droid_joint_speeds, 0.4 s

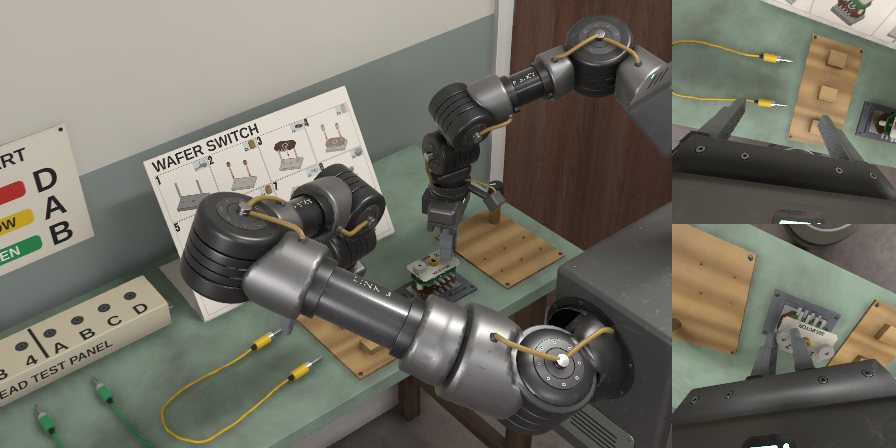R joints 107 0 -112 83 -70 19 139, 546 -30 87, 0 0 -100, -55 83 -1, 20. L joints 119 40 -119 127 -68 -12 -5, 521 272 130, 41 2 -91, 3 -100 0, 100. Torso joints 669. Base. Camera -419 842 1120, 67 -44 -60, -58 -81 -6

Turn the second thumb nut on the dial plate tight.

[-0.07, 0.04, 0.12, -0.01, -0.11, -0.08, 0.90, 0.68, 0.00, 0.00, 0.00, 0.00, 0.00, 0.00, 0.00, 0.09, 0.002, 0.000, 0.000, 0.000]
